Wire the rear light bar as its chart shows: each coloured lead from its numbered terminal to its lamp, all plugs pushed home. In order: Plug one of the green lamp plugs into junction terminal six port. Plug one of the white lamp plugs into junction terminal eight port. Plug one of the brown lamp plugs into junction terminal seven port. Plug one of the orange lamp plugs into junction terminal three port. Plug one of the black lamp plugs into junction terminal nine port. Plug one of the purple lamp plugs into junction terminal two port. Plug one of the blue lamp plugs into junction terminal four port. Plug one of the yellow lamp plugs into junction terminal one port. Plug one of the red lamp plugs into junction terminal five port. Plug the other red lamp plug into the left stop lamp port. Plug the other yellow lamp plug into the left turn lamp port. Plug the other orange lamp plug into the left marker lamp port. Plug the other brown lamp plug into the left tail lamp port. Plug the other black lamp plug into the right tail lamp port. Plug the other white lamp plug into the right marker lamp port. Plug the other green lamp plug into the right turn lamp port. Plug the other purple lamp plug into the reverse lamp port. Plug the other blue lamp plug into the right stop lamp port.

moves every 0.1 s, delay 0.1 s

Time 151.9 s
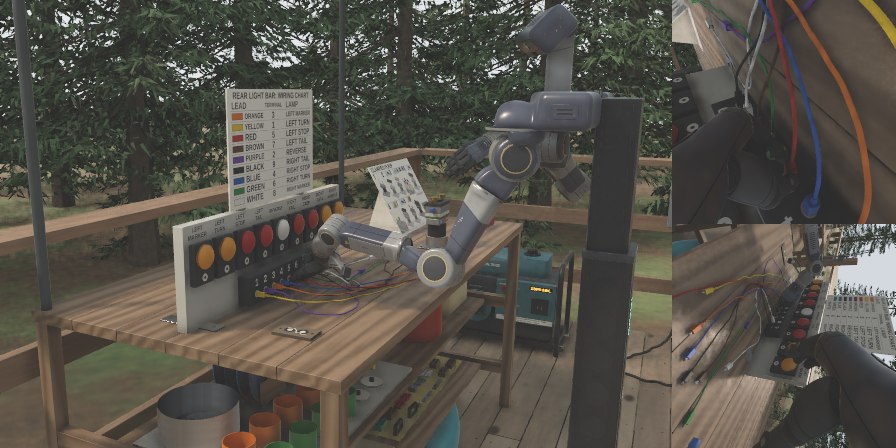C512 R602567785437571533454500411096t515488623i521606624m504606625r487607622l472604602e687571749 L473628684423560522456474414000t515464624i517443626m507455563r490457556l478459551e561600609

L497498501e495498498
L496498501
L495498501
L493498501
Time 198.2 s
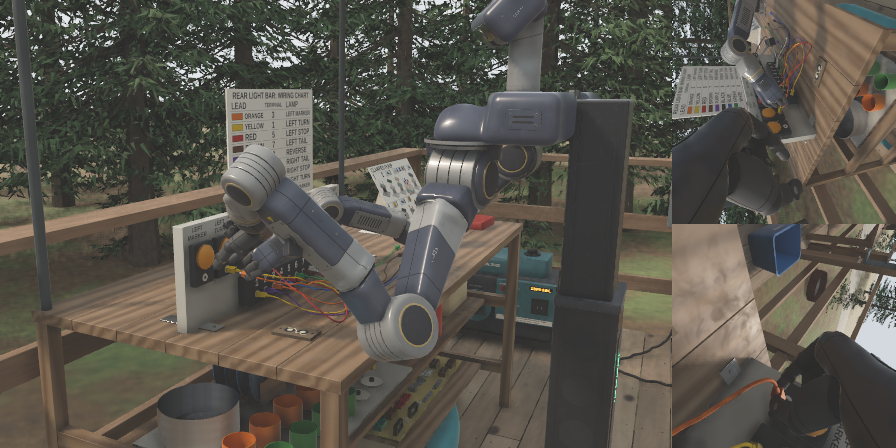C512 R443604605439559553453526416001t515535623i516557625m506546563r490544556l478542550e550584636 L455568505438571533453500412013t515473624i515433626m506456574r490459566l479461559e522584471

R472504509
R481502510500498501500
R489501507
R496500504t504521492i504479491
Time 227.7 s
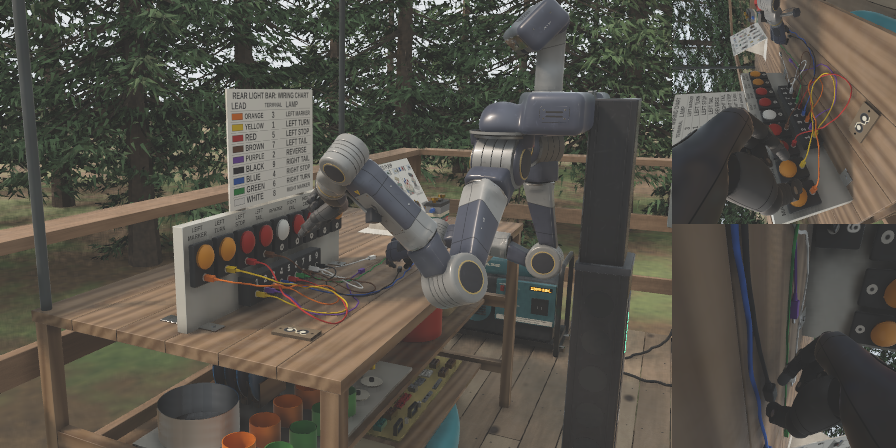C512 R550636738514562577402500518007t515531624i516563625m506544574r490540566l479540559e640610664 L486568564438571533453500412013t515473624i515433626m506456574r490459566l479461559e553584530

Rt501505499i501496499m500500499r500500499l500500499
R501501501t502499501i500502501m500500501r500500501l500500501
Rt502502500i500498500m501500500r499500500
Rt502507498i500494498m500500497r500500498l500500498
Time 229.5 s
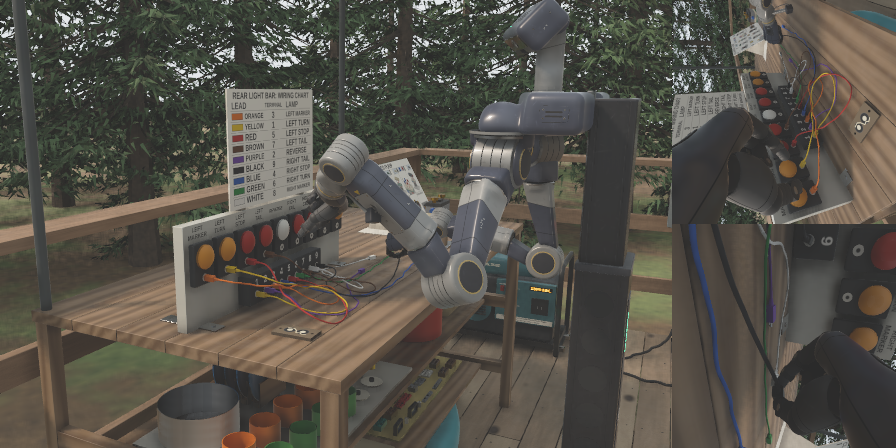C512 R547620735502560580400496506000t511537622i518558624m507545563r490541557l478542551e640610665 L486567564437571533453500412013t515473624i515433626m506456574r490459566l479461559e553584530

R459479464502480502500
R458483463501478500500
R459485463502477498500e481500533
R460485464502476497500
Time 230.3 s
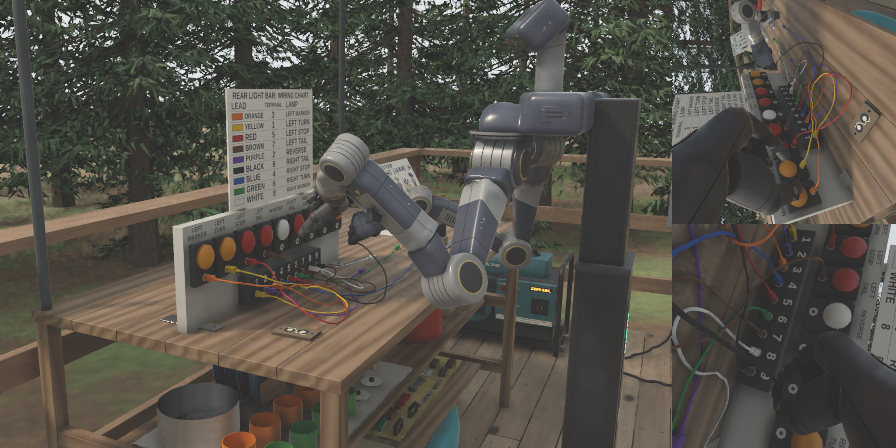C512 R510606705455557569419506442000t511537622i518558624m507545563r490542556l478542551e619605695 L486568564437571533453500412013t515473624i515433626m506456574r490459566l479461559e553584530

R461496486505476492500
R461499495505477492500
R465502503505480493500
R470504509504484494500
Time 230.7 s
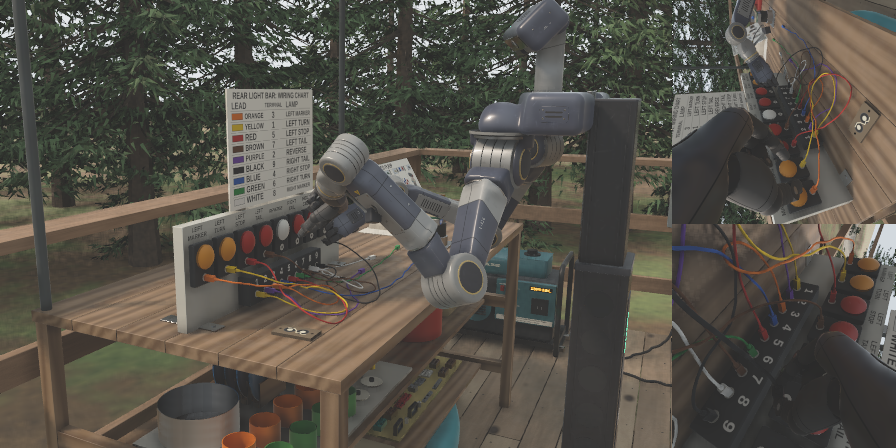C512 R492604699441559556445521419000t511537622i518558624m507545563r490542556l478542551e603593709 L486568564437571533453500412013t515473624i515433626m506456574r490459566l479461559e553584530

R477502509502491497500
R484500508
R493500505
hold
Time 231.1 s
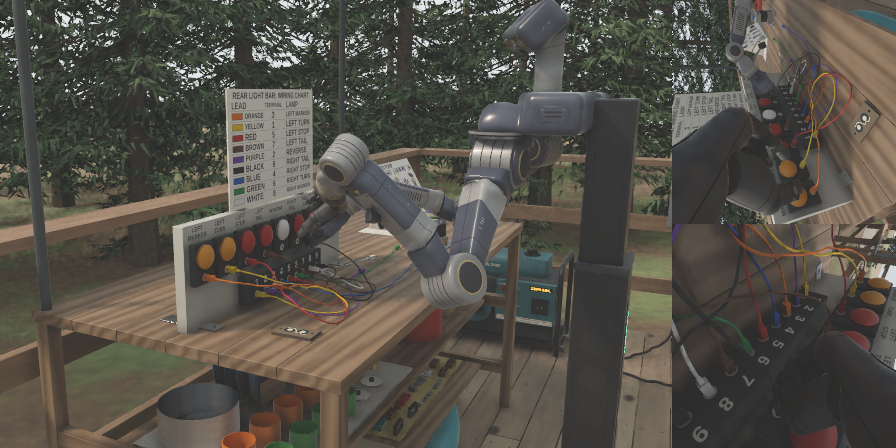C512 R482606702438560551455526414000t511537622i518558624m507545563r490542556l478542551e596587712 L486568564437571533453500412013t515473624i515433626m506456574r490459566l479461559e553584530

hold
hold
hold
R498500502500499500500
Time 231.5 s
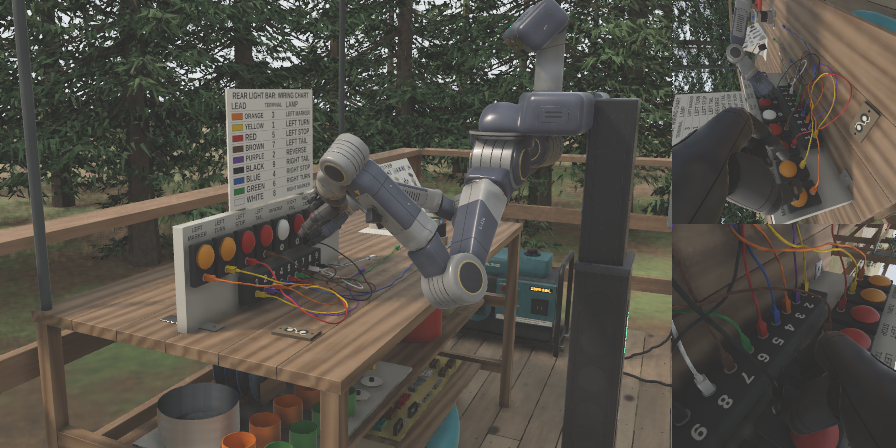C512 R482606702438560551455526414000t511537622i518558624m507545563r490542556l478542551e596587712 L486568564437571533453500412013t515473624i515433626m506456574r490459566l479461559e553584530

R495500503
R493499504
R494499504501500501500
R497499503t508523491r500501500
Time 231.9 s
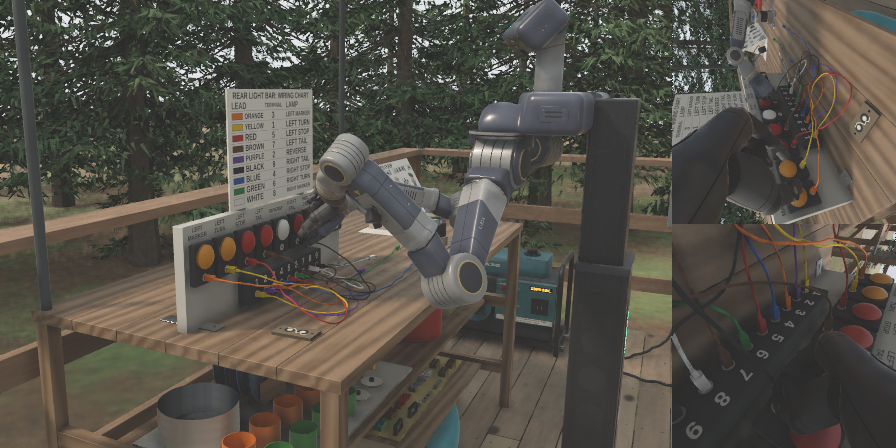C512 R479606704437559550456526414000t511537622i518558624m507545563r490542556l478542551e594585712 L486568564438571533453500412013t515473624i515433626m506456574r490459566l479461559e553584530

hold
hold
hold
R500500502
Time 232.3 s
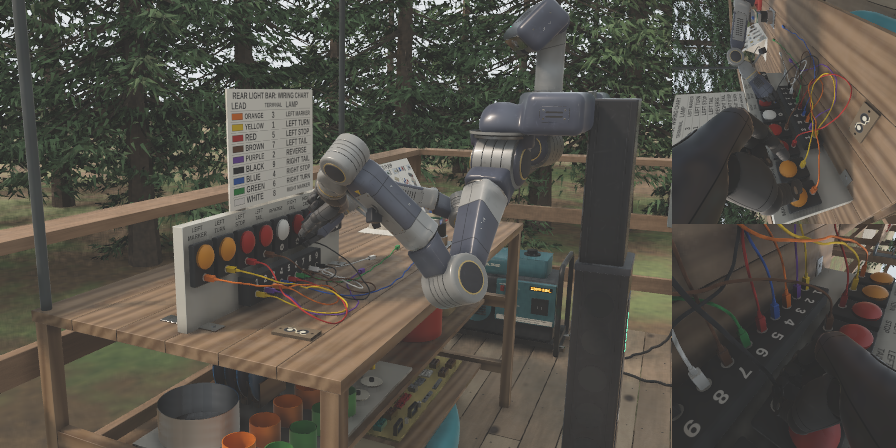C512 R479606704437559550456526414000t512537623i518558624m507545563r490543556l478542551e594585712 L486567564437571533453500412013t515473624i515433626m506456574r490459566l479461559e553584530

R500500503t507525489i502476488
R499499504
R498499504i502475488
R496499505
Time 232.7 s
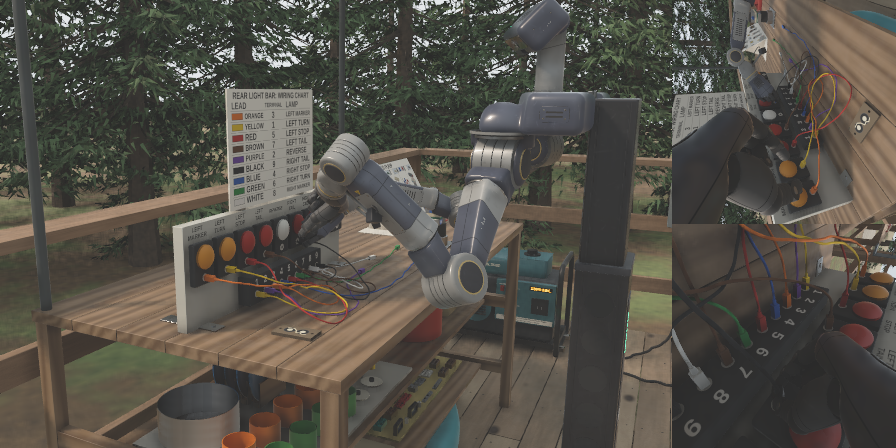C512 R479606704437559550456526414000t512537623i518558624m507545563r490543556l478542551e594585712 L486567564437571533453500412013t515473624i515433626m506456574r490459566l479461559e553584530

R495499506
hold
hold
hold
R499499503t507523490i502478490
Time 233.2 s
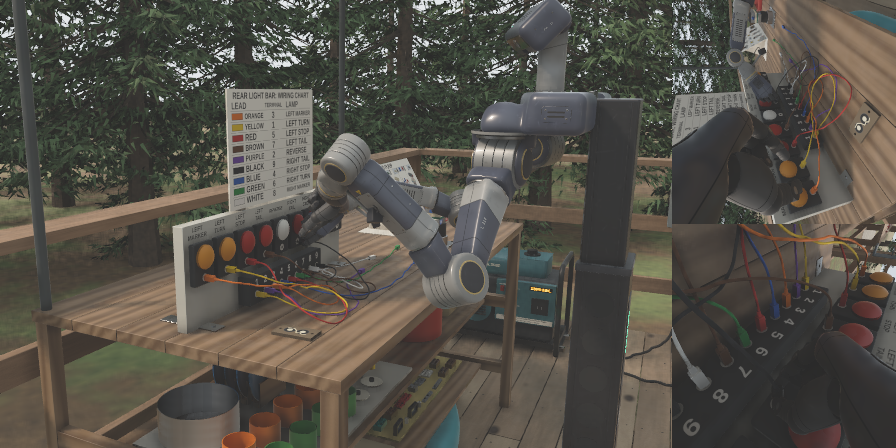C512 R479606704437559550456526414000t512537623i519557624m507545563r490543556l478542551e593584712 L487567564437571533453500412013t515473624i515433626m506456574r490459566l479461559e553584530

R502499500t506522491i501480491
R503500500t507520492i502481492
R505500499t506520492i502482492
R510500496t506518493
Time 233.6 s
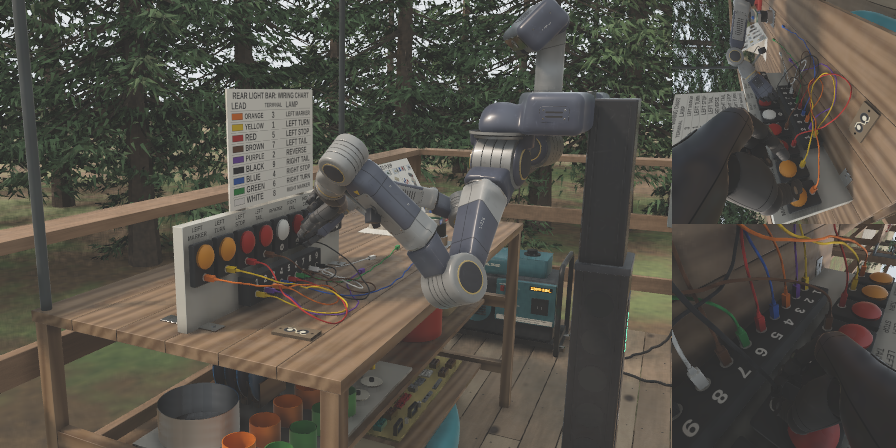C512 R479606704437559551456526414000t512538623i522557624m507545563r490543556l478542551e594585712 L486568564438571533453500412013t515473624i515433626m506456574r490459566l479461559e553584530

R512499495i498483492
R509499497t507517493
Ri500483493
hold
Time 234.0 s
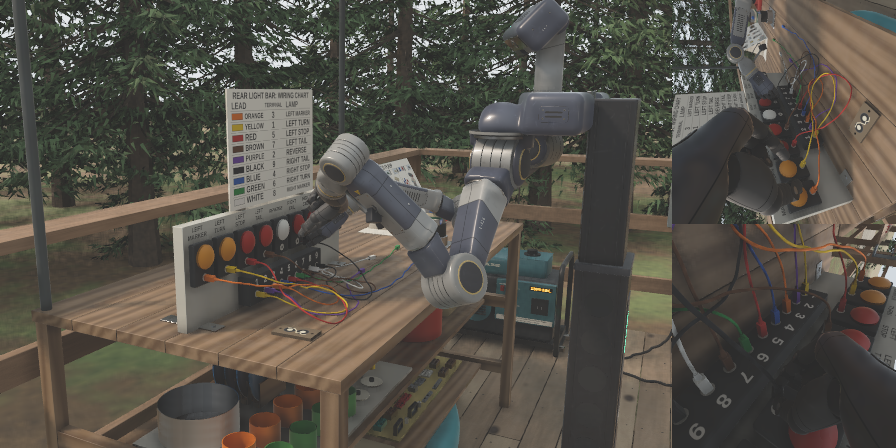C512 R482606702437559551456526414000t512537623i517558624m507545563r490543556l478542551e597587712 L486567564437571533453500412013t515473624i515433626m506456574r490459566l479461559e553584530

hold
hold
hold
Rt503518493i503483493
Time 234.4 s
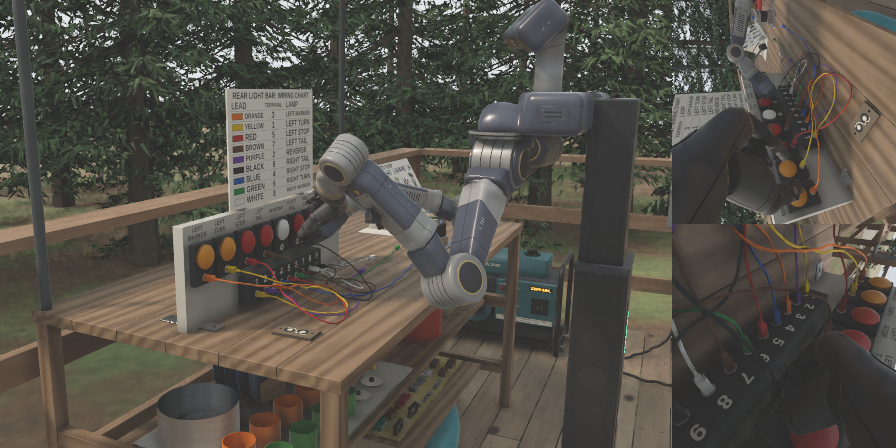C512 R482606702437559551456526414000t514536623i516558624m507545563r490543556l478542551e596587712 L486568564438571533453500412013t515473624i515433626m506456574r490459566l479461559e553584530

R501499501
R499499501499500499500
R498499502t502517493
R497499502
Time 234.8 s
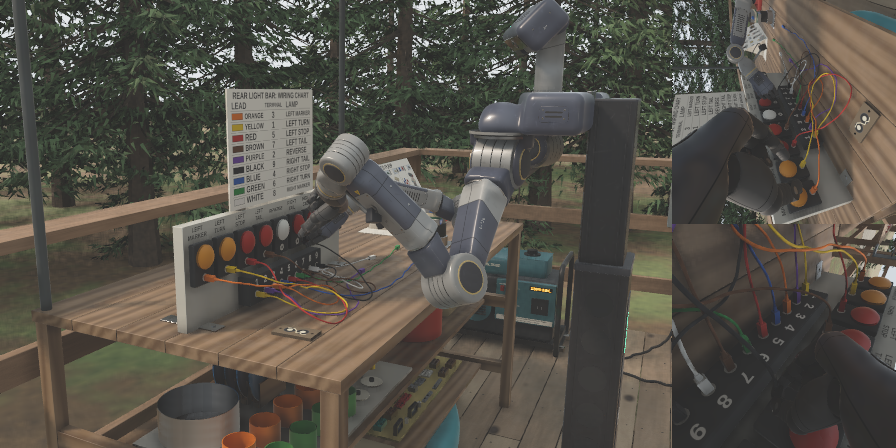C512 R481606702437560550456526414000t514536623i516559624m507545563r490543556l478542551e595586712 L486568564437571533453500412013t515473624i515433626m506456574r490459566l479461559e553584530

R496499503
R496498503
R497498503
R499498502
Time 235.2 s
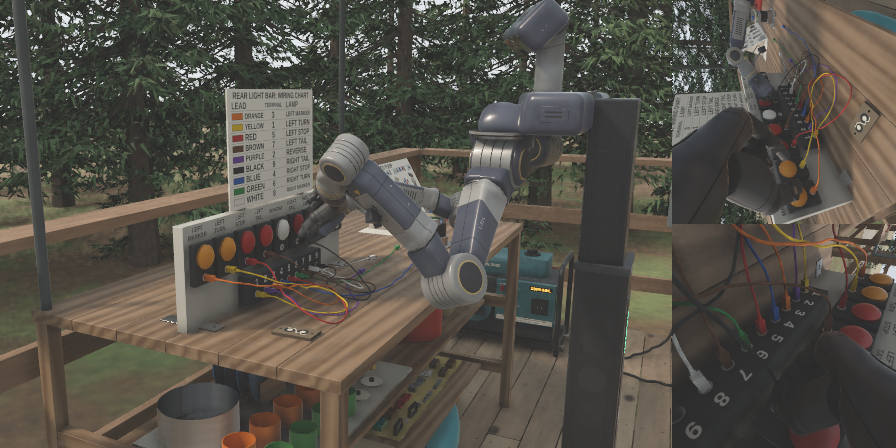C512 R479606703438560550456526414000t513536623i516558624m507545563r490543556l478542551e594585712 L486568564438571533453500412013t515473624i515433626m506456574r490459566l479461559e553584530

R500497501
R501498502t502517494
R502500503
R502502503
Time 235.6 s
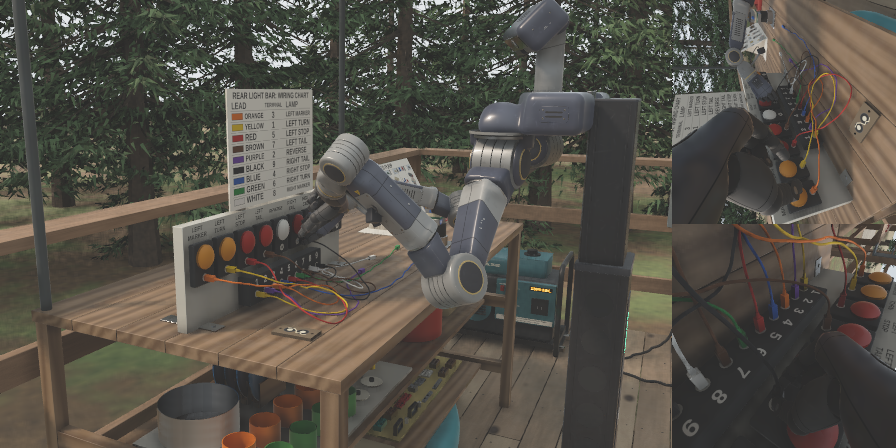C512 R479605704438560550456526414000t512536623i516558624m507545563r490543556l478542551e594585712 L486568564437571533453500412013t515473624i515433626m506456574r490459566l479461559e553584530

R501502502
R500502500
R500502499
R499501498
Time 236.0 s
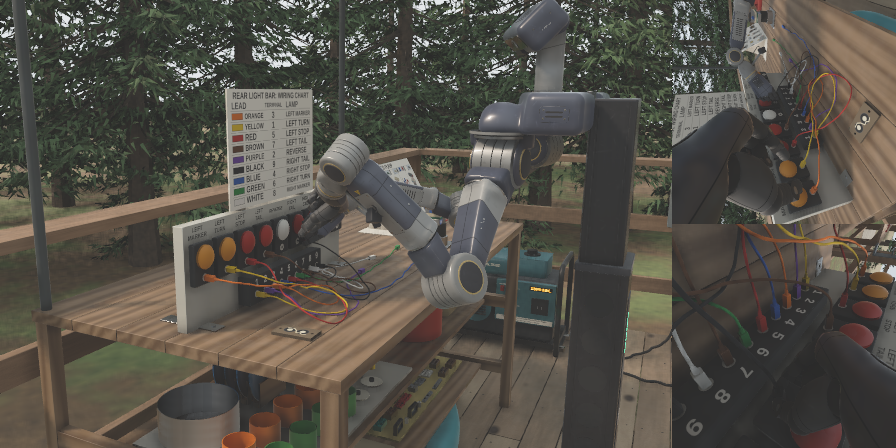C512 R479606704437560550456526414000t511536623i516558624m507545563r490543556l478542551e594585712 L486567564437571533453500412013t515473624i515433626m506456574r490459566l479461559e553584530

R499500498
R500498498t502518493
R500497499
R501497501
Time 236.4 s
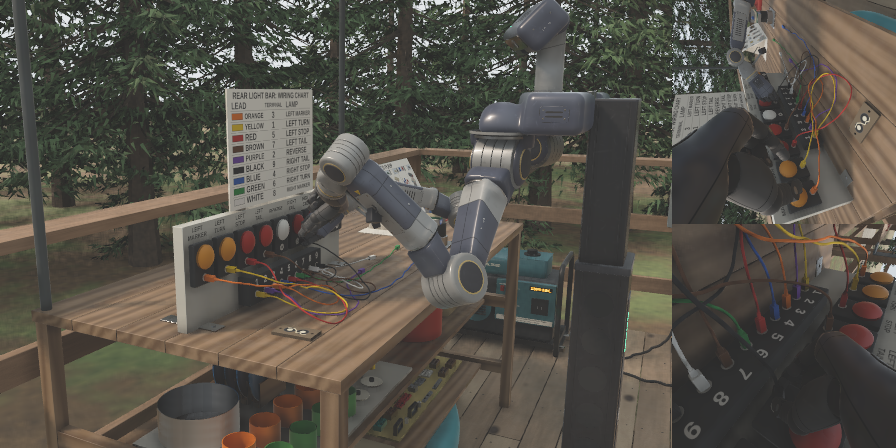C512 R479606703438560550456526414000t511536623i516558624m507545563r490543556l478542551e593585712 L486568564437571533453500412013t515473624i515433626m506456574r490459566l479461559e553584530

hold
R501500503
R500501502
R500500502
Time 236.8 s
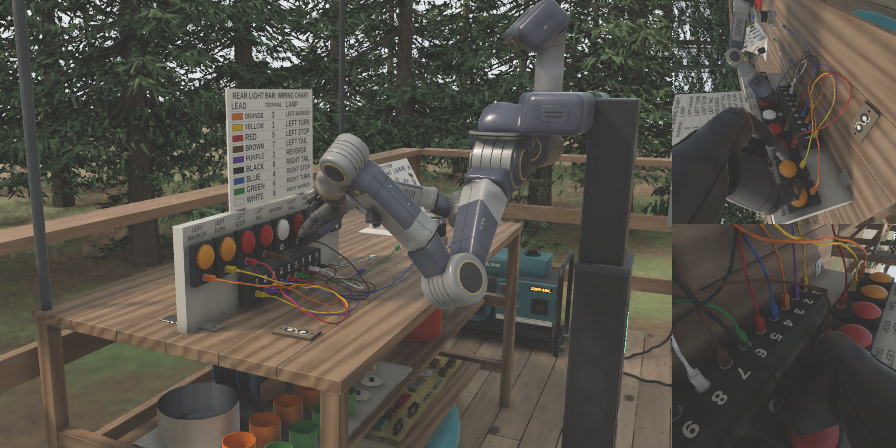C512 R479606703438560550456526414000t510537623i516558624m507545563r490543556l478542551e593585712 L486567564437571533453500412013t515473624i515433626m506456574r490459566l479461559e553584530

hold
hold
R499500502t503520492i504480491
R499500503t504525489i505476488
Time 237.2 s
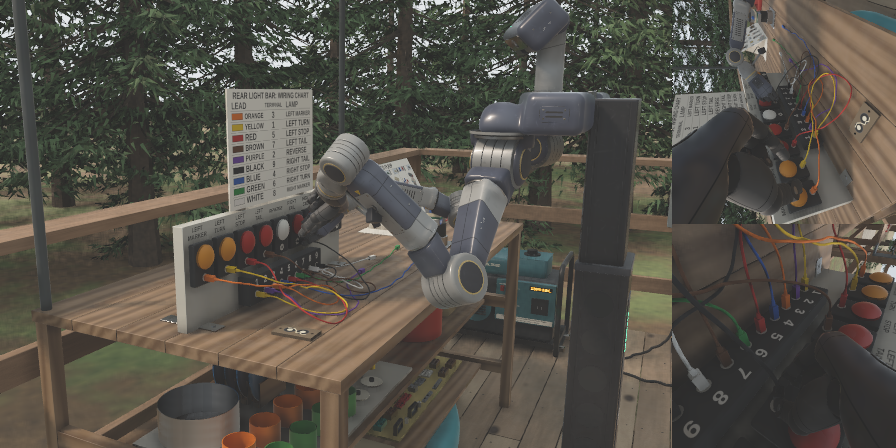C512 R479606703438560550456526414000t510537623i517558624m507545563r490543556l478542551e593585712 L486567564437571533453500412013t515473624i515433626m506456574r490459566l479461559e553584530

R499500504i504475488
R498500504t507525489
R496500505t510526489
R495500504t512527489i503480490
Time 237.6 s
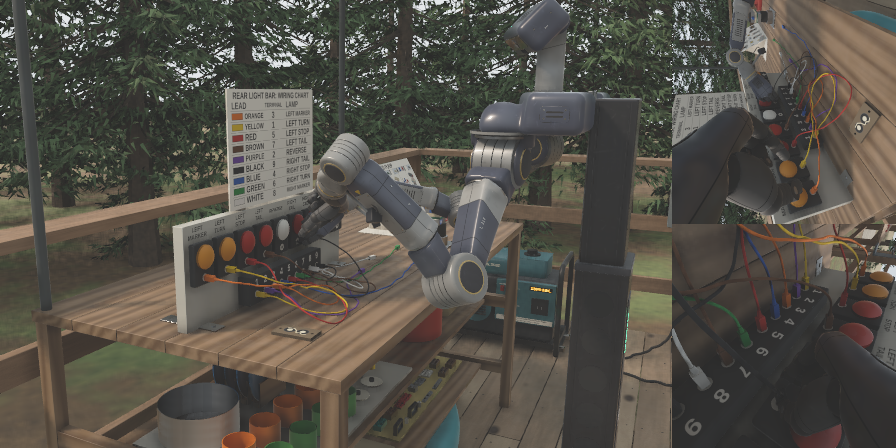C512 R479606704438560550456526414000t504537622i517554623m507545563r490543556l478542551e593584712 L486567564437571533453500412013t515473624i515433626m506456574r490459566l479461559e553584530

R495500504
Rt515528488i503482491
hold
Rt516525490i502480490
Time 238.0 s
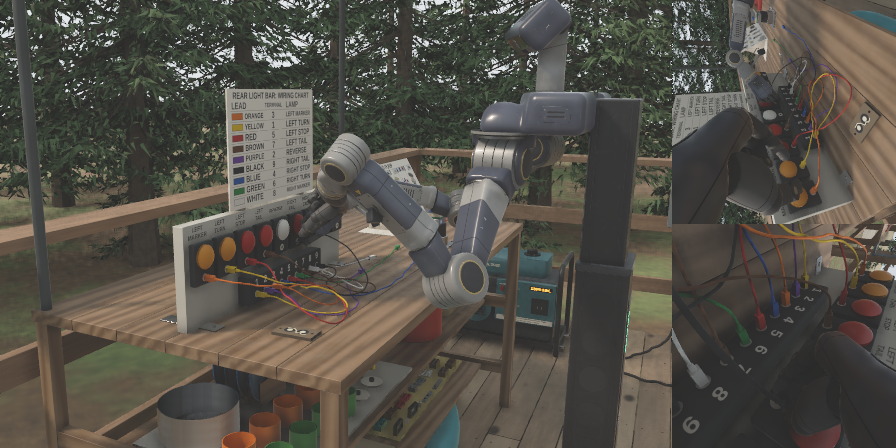C512 R478606704438560550456526414000t500539620i518552622m507545563r490543556l478542551e593584712 L486567564437571533453500412013t515473624i515433626m506456574r490459566l479461559e553584530

hold
hold
R496500502t518526491i503481490
R495500502
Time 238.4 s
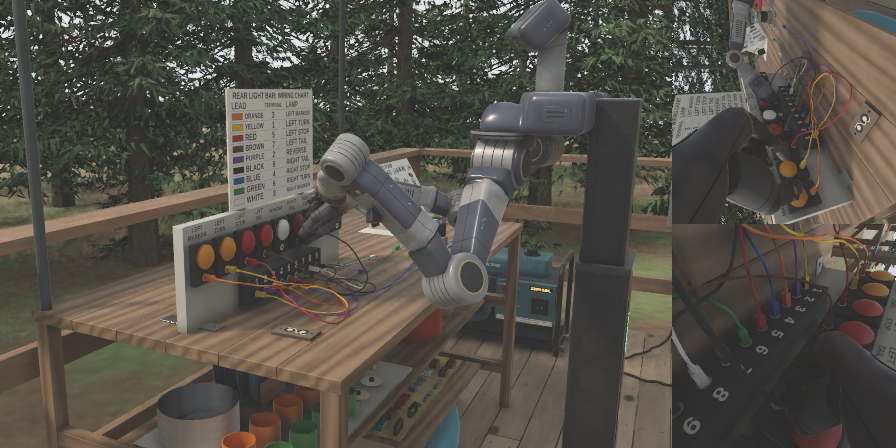C512 R478606704438560550456526414000t498541619i519547621m507545563r490543556l478542551e592584712 L486567564437571533453500412013t515473624i515433626m506456574r490459566l479461559e553584530

R496500504
R497499504
R499499503t515510497i501495498
R500498501i500499500
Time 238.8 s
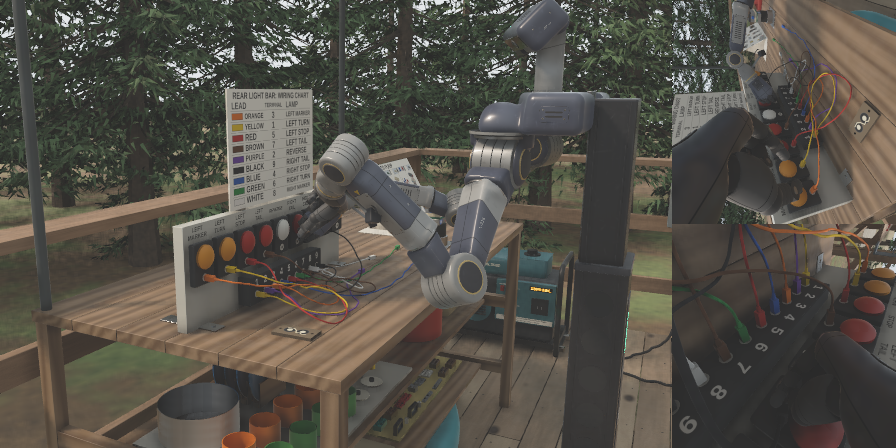C512 R476606705438560550456526414000t509556616i520534614m507546562r490543556l478542551e591583712 L486568564438571533453500412013t515473624i515433626m506456574r490459566l479461559e553584530

R501498502t506484508i495524511m500498509r500498507l501497506
Rt506485508m500498512r500497510l501497509
hold
hold
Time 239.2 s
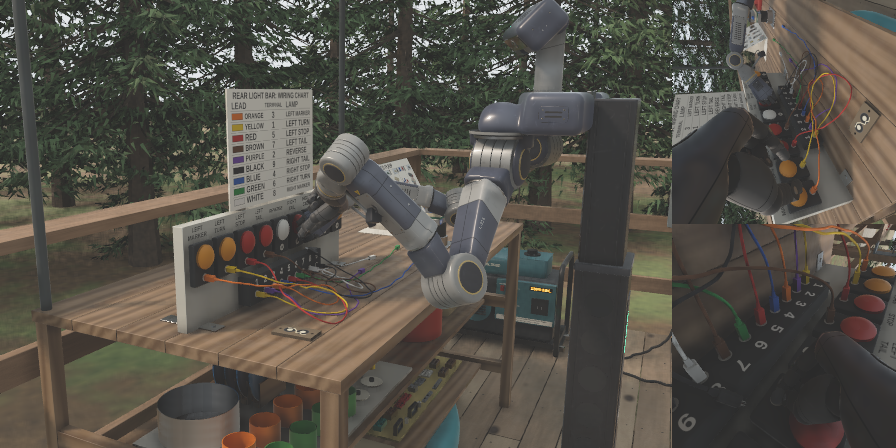C512 R476606706437560550456526414000t509552619i519541619m507544571r490540564l479539558e591583712 L486567564437571533453500412013t515473624i515433626m506456574r490459566l479461559e553584530

Rt507491505i497516506
Rt507491503i499510505m499500500r500500499l500500499
Rt506492503m500500497r500500497l500500498
Ri500509505l501500497
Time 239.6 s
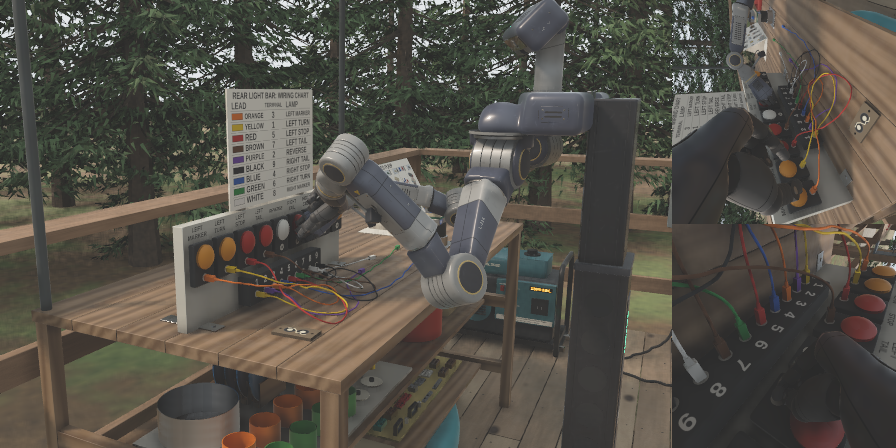C512 R476606706438560550456526414000t508552620i519543620m506544574r490540566l479539559e591583712 L486568564438571533453500412013t515473624i515433626m506456574r490459566l479461559e553584530

Rm500500497r500500497
Rt505493503i501510504m500500498l501500498
R507497499498500499500t504490503i500511504r500501499
R515495497496500498500t503483504i500517505m500499501r500500501l500500501
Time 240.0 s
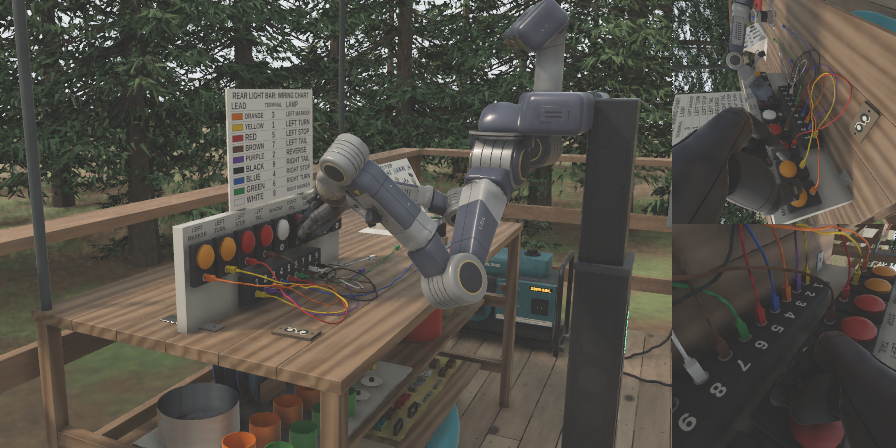C512 R476606706438560550456526414000t509550620i519544622m506544570r490540562l479539556e592583712 L486568564438571533453500412013t515473624i515433626m506456574r490459566l479461559e553584530

R527495497493499496500t502478503i500520504m500499504r500500502l500500503
R537496498489499493500t503480503i500518503
R544501504487499492500t502489500i499510500r500500502
R548509510485499491500t502495501r500500502l500500501
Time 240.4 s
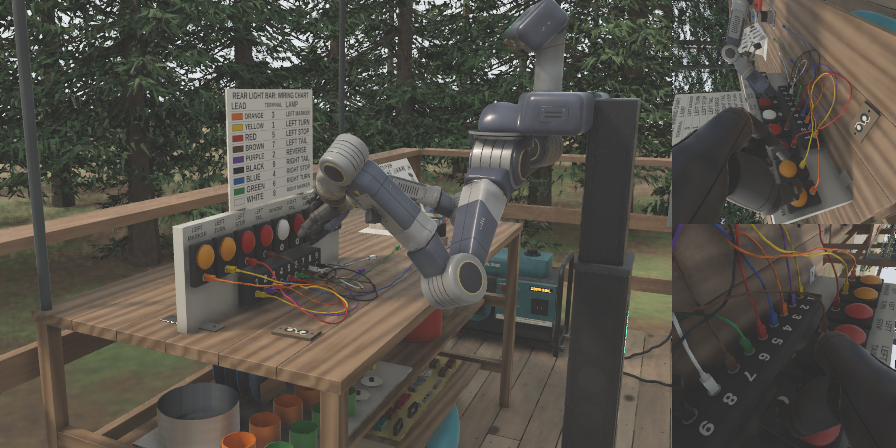C512 R491605705443572539459516410013t512527624i519567627m506543574r490540564l479539559e600588714 L486568564438571533453500412013t515473624i515433626m506456574r490459566l479461559e553584530

R547513513485499491500t502499500
R541513513487499492500i498500500
R533511511490499493500
R525508509492499495500i498499499
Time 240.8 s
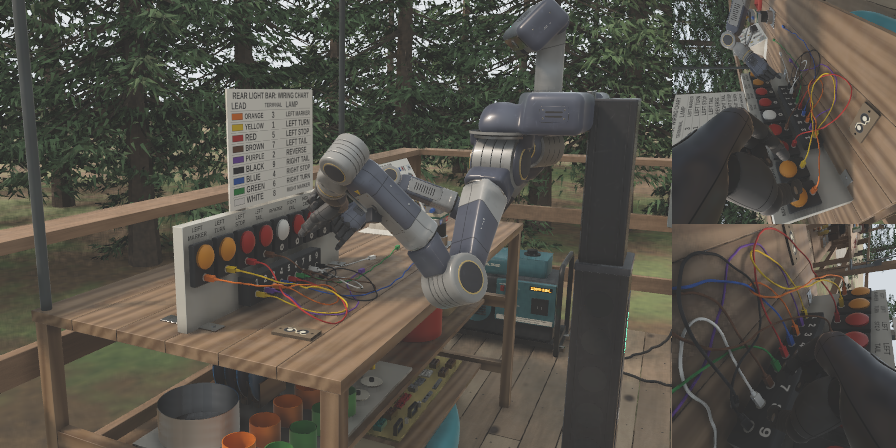C512 R509610709451584523461503408014t514526624i517568626m506543574r490540566l479539560e611593714 L486567564438571533453500412013t515473624i515433626m506456574r490459566l479461559e553584530

R515505505495499496500
R507503502t502500501i499500499
Ri499500500
Rt501500501
